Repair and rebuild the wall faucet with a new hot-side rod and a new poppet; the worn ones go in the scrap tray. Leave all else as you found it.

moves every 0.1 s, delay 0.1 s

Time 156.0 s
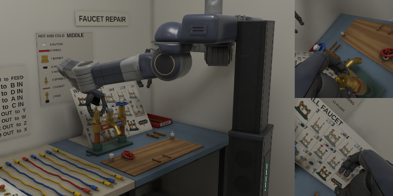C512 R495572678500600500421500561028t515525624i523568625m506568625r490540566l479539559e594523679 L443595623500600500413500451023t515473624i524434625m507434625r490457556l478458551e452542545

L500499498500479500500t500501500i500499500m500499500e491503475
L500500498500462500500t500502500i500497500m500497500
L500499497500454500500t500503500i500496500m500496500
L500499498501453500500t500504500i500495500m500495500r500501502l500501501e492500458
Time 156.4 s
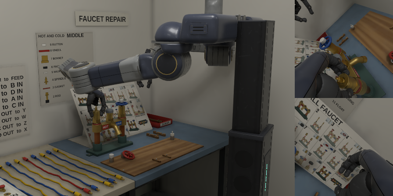C512 R495572679500600500421500561028t515525624i523568625m506568625r490540566l479539559e594523679 L443595623500600499431499428028t515475624i524432626m507432625r490457556l478458551e448543534

L501499499501455500500t500503500r500502506l501503503
L502499500501460500500t500501500r500501504l501503504e495484479
L501499500500463500500i499500500r500502504l501501506
L501499499500464500500r500501505l500500504e498486497
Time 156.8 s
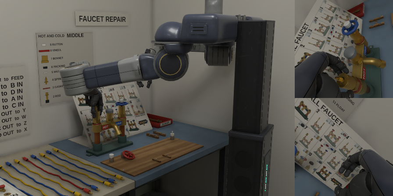C512 R495572678500600500421500561028t515525624i523568625m506568625r490540566l479539559e594523679 L443595623500600500496500400036t515479624i524428626m507427625r490459560l479461554e445538519

L501499498500464500500l500500503
L501500499500464500500r500499503l500500502
L501500499501463500500r500500502e501494518
L500499499501459500500r500500501l501500501
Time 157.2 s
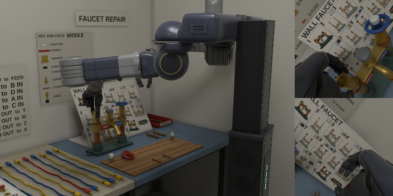C512 R495572678500600500421500561028t515525624i523568625m506568625r490540566l479539559e594523679 L443595623500600499548499412036t515479625i523428626m507427625r490460565l478461558e445534523

L500498500500454500500e505498534
L500499500500450500500
L500499499500446500500e514503549
L501500499500444500500
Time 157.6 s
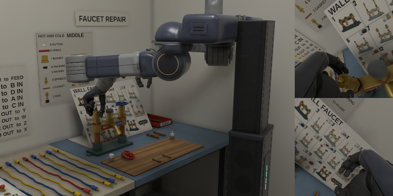C512 R495572679500600500421500561028t515525624i523568625m506568625r490540566l479539559e594523679 L443594623500600501593500464036t515479625i523428626m507427625r490460566l479461559e449535539

L501499499499444500500e524507551
L501500498499445499500
L501500498499445499500e531505546
L502501497499449500500
